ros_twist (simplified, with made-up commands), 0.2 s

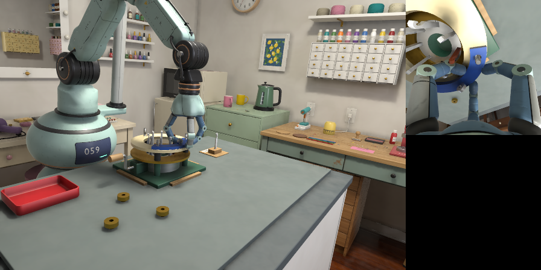R 524 30 100, 0 0 -100, 92 38 0, 32, tips 0 -23 132, 21 12 133, -21 12 133. Base. Camera 1036 -553 334, -59 76 -25, 78 63 7

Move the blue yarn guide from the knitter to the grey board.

twist: {linear: {x: 0.000, y: 0.000, z: 0.000}, angular: {x: 0.00, y: 0.00, z: 0.00}}
gripper: {position: 0.031}
thumb: {thumb_x: 0.000, thumb_y: 0.003, thumb_z: 0.002}
index: {index_x: -0.005, index_y: 0.002, index_z: 0.001}
middle: {middle_x: -0.003, middle_y: 0.001, middle_z: 0.000}
cmd_vel: {linear: {x: 0.000, y: 0.000}, angular: {z: 0.00}}
